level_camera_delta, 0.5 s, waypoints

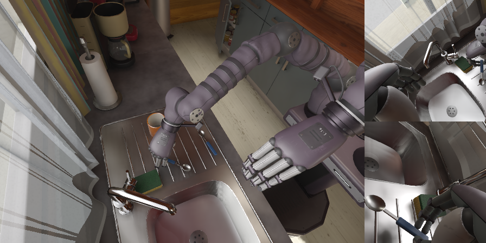R -52 682 313, -16 98 7, -33 1 -94, 8, tips 15 29 139, 24 53 140, 7 52 140, -9 36 58, -23 35 52. L 214 401 180, 0 100 0, 93 0 38, 114, tips 15 24 137, 21 -109 141, 4 -109 141, -13 -110 136, -28 -111 118. Camera 1608, 2 82 58, 100 -3 0

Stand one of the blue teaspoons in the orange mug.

R485409580519507551492t502523492i497490495m499489494r500501500l500500500 L500500500
